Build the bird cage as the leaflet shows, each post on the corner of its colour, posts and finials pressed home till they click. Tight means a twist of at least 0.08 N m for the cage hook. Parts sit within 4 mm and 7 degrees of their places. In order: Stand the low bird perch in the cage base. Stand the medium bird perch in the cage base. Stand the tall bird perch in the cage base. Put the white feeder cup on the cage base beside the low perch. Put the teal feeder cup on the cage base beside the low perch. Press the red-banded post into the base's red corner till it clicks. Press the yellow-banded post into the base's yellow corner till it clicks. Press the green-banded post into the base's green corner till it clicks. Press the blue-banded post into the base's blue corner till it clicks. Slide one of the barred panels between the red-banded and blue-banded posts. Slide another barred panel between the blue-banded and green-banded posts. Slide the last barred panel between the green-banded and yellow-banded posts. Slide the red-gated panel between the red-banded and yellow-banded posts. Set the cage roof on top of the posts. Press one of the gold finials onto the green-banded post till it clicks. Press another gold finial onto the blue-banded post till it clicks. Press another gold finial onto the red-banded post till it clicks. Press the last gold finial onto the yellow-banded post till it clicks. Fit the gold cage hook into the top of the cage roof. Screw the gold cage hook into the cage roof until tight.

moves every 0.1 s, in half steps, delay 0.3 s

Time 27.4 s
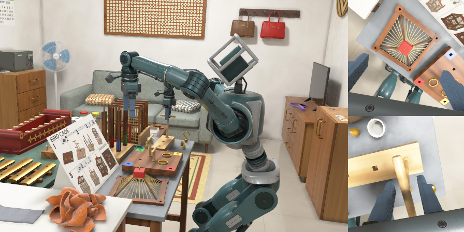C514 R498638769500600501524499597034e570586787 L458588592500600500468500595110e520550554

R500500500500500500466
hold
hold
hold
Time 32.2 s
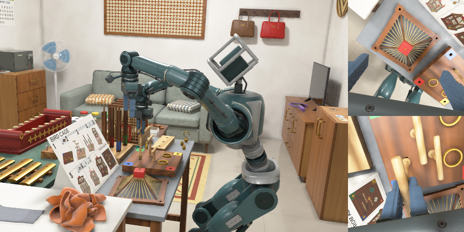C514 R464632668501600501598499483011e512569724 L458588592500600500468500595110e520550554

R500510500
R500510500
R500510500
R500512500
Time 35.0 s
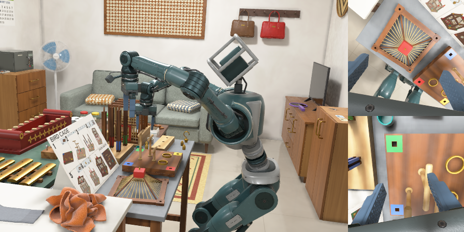C514 R468633695496600507599503511064e521567748 L458588592500600500468500595110e520550554

R513528607507468503500e551516566
R515530605507468503500e554516561
R515530607509468503500e555518557
R513530605509468503500
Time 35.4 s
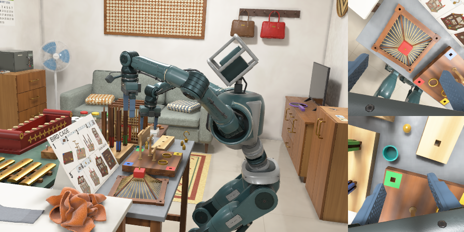C514 R471640718492599512594503534064e531571763 L458588592500600500468500595110e520551554

R513528605509468503500
R514532601508468501500
R512540589509468503500
R507546570507472503500
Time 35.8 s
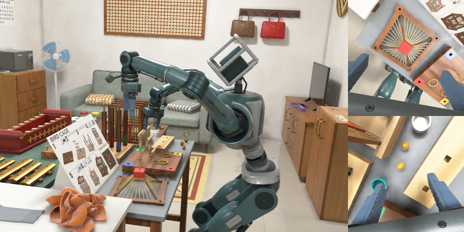C514 R474646741487598514583503555064e543576775 L458588592500600500468500595110e520550554

R503546540506478501500
R501538518504486501500
R500520502502492502500
R500506500
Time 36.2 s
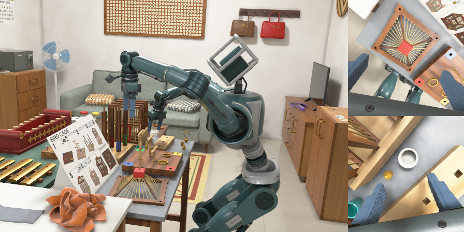C514 R477655758483597516569500572064e551582781 L458588592500600500468500595110e520550554

hold
hold
R491514508500502500493
R482528515e480506491
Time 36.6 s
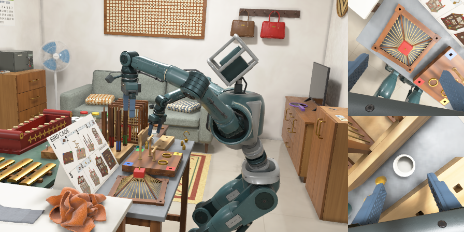C514 R477659759481597517565499576064e551583781 L458588592500600500468500595110e520550554

R479540516500500498500
R481544516
R486544513e487532498
R489536508
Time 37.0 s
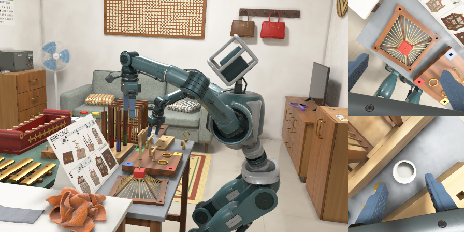C514 R474664761482597517566499575057e548584780 L458588592500600500468500595110e520550554

R495520505
R498506500
hold
hold
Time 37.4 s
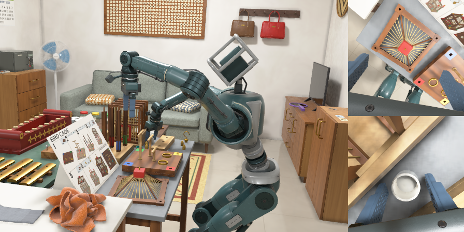C514 R472671763483597517566499575057e546589779 L458588592500600500468500595110e520550554

R500500500500500500460
R500500500500500500460
R500500500500500500460
R500500500500500500460
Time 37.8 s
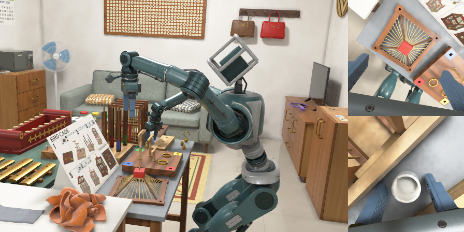C514 R472671763482597517566499575052e546589779 L458588592500600500468500595110e520550554

R500500500500500500490
R500500500500500500490
R500496500500500500490
R500480500
R501462494
R505442473500496500500
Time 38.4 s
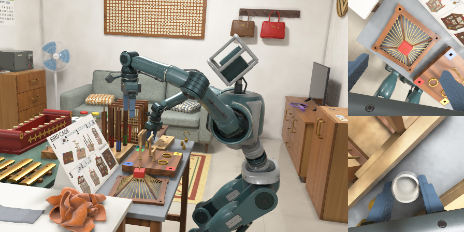C514 R472671763482597517566499575037e546589779 L458588592500600500468500595110e520550554

R509428452500492500500
R513420439500490500500
R514416430500488500500
R515416428500488498500
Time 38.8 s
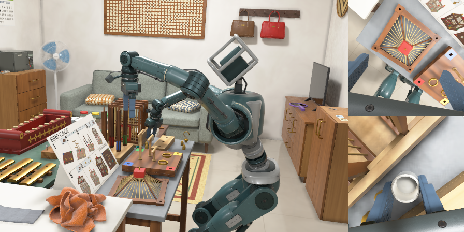C514 R472662760482597516564499577037e548585780 L458588592500600500468500595110e520550554

R515416426500490498500e491460485
R514422422500488500500e486458480
R517430416500488500500e481458475
R520446409500488498500e474462470
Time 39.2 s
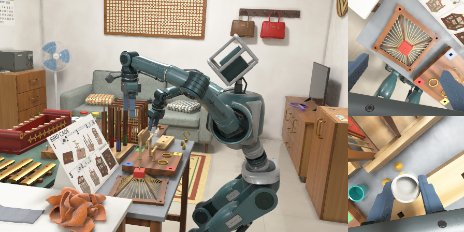C514 R475644745480597515558499582037e547578778 L458588592500600500468500595110e520550554

R521460401500488498500e467466465
R521474394500488500500e460470457
R523488392500488500500e455474451
R523496390498488500500e451478444
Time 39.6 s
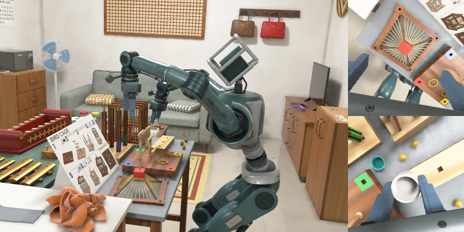C514 R479630724479597513549499587037e542569771 L458588592500600500468500595110e520550554

R521500391498490500500e450478438
R523502390500490500500e451480432
R523500392500488500500e454482427
R523500390498488500500e455486419
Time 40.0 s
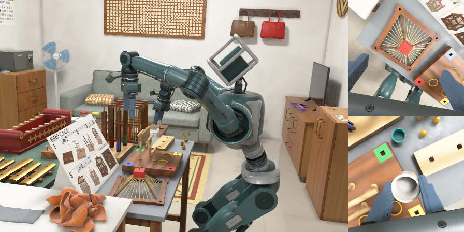C514 R483628703478597511543499590037e531564759 L458588592500600500468500595110e520550554

R521502391498488500500e459488418
R523512392500488500500e460494414
R522526398500486500500e464504413
R518556418498486500500e467520429
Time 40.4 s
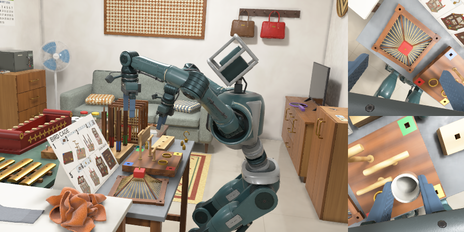C514 R488628680477597509535499594037e522561743 L458588592500600500468500595110e520550554

R512580441498486500500
R506594466498488500500
R502590487500490500500
R500572498500492500500
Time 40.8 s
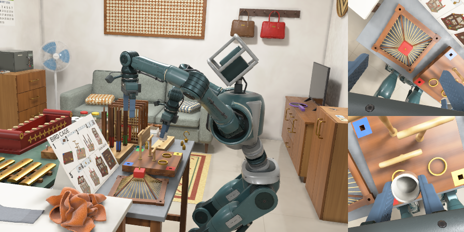C514 R492636660476597507526499597037e514564727 L458588592500600500468500595110e520550554

R500550500500494500500
R500524500
hold
hold
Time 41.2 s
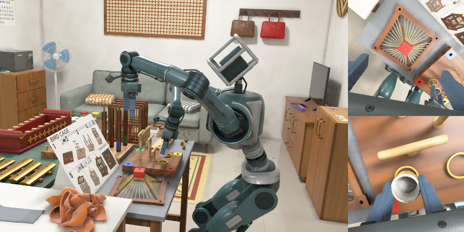C514 R492654657476597505519499598037e510572723 L458588592500600500468500595110e520550554

hold
R500502500
R498508500500500498500
R498512500
R500512500498500498500
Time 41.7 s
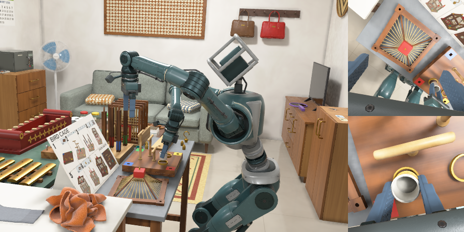C514 R492656657475597505518499598037e510573723 L458588592500600500468500595110e520550554

R500510498
R500510498
R500510500
R500512500
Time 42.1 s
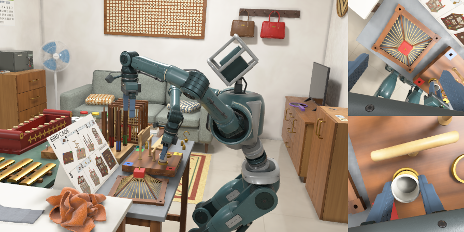C514 R492658657477597504518500598037e510575723 L458588592500600500468500595110e520550554

R500512500
R500510500
hold
R500502500
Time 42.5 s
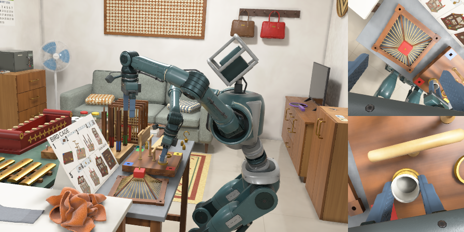C514 R492660657477597504518500598037e509576723 L458588592500600500468500595110e520550554

hold
hold
R500502500500500500527
hold
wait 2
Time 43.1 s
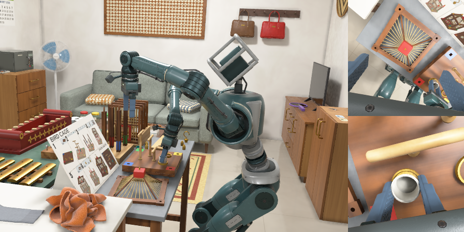C514 R492661657476597504519500598038e509577723 L458588592500600500468500595110e520550554

hold
hold
R500496500
R500480500
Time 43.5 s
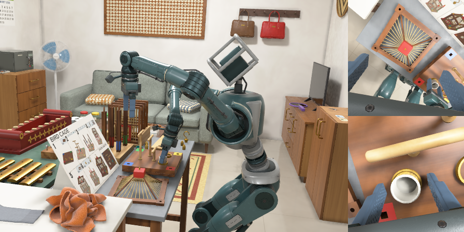C514 R492661657476597504518500598064e509577723 L458588592500600500468500595110e520550554

R501462504
R504454522500502498500
R506456546499506496500
R512474575499512494500e527476572
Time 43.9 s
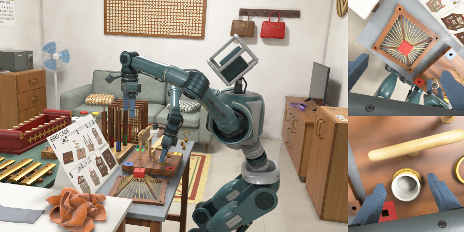C514 R492657657476597504518500598064e510574724 L458588592500600500468500595110e520550554

R516490597497516494500
R517500607497518492500
R516502609497518492500
R506502609497518492500
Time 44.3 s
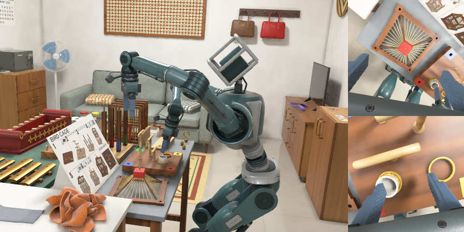C514 R495651675480598504527501596064e516570738 L458588592500600500468500595110e520551554

R491500605496518491500
R465500596498520490500e546510561
R440500584498522490500e529510537
R418500566499520492500e506514513
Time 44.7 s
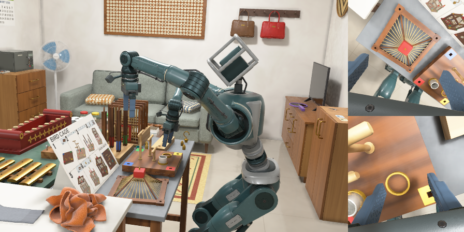C514 R496651695486599504538502592064e527572759 L458588592500600500468500595110e520551554

R408502551497518492500e487520494
R402500542497518492500e474518480
R402502540497518494500e469518473
R411510537497516494500
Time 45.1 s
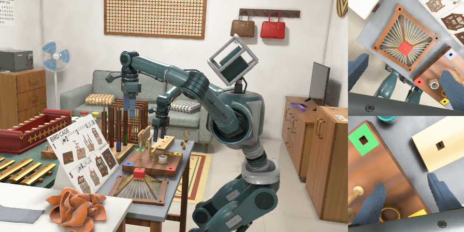C514 R478652711495600502553501585064e530576764 L458588592500600500468500595110e520550554

R426518530499514494500
R455528518499512496500
R479530506500508498500
R494520501500504500500
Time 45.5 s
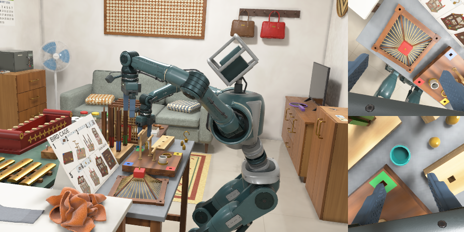C514 R462654718500600501562499579064e523581758 L458588592500600500468500595110e520550554

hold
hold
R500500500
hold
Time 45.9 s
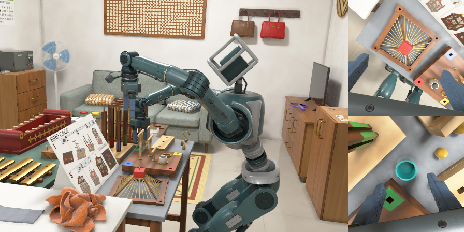C514 R460658719501600500565499576064e521583756 L458588592500600500468500595110e520550554

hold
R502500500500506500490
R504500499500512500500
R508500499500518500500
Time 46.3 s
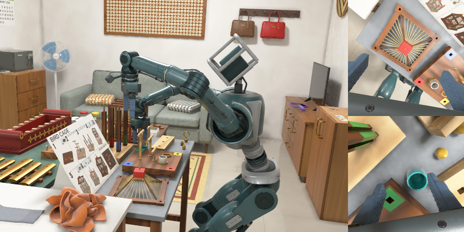C514 R460658719501600500565499576064e521583756 L458588592500600500468500595110e520550554

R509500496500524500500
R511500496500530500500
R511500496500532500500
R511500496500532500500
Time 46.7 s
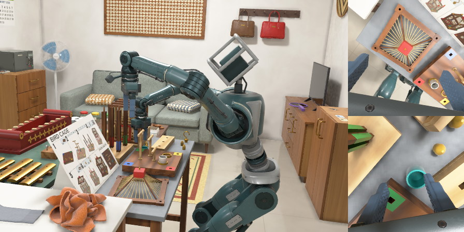C514 R461658718501600500576499565054e521583757 L458588592500600500468500595110e520550554

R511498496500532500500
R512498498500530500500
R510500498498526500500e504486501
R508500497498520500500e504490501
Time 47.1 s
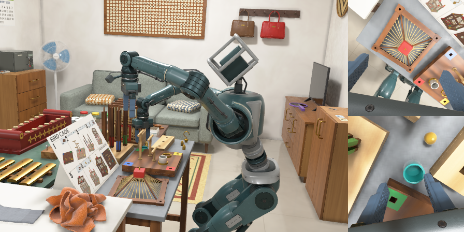C514 R464658717501600501589499546054e522582757 L458588592500600500468500595110e520550554

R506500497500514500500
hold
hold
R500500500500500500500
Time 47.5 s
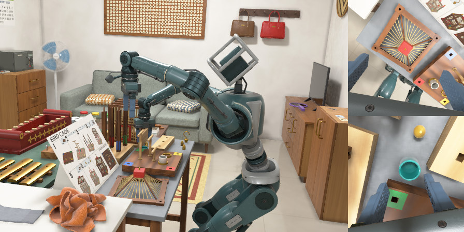C514 R465658717501600500594500534054e523580758 L458588592500600500468500595110e520551554

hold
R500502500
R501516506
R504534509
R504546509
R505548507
